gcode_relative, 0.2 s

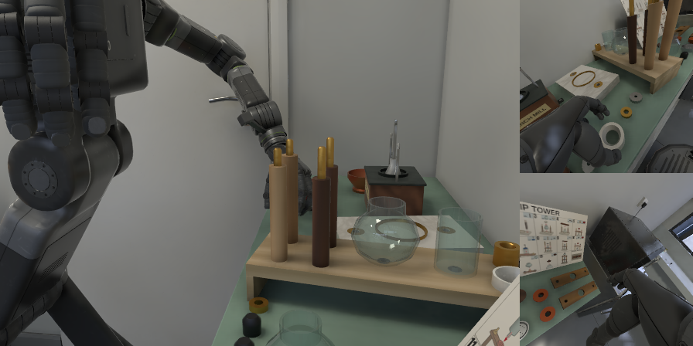R 287 -500 349, 0 0 -100, 50 -87 0, 96, tips 15 -12 123, 21 106 124, 4 106 125, -13 107 122, -28 104 102. L 344 151 51, -16 -35 -92, -91 42 0, 64, tips 15 -7 125, 23 -86 126, 6 -86 125, -10 -40 66, -21 -39 60. Base. Camera 440 -759 377, -15 95 -26, 99 15 -3

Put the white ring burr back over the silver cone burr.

T2 G91 G1 X0.5 Y0.3 Z-11.1 A0.5 B-0.2 C0.0 S64.3
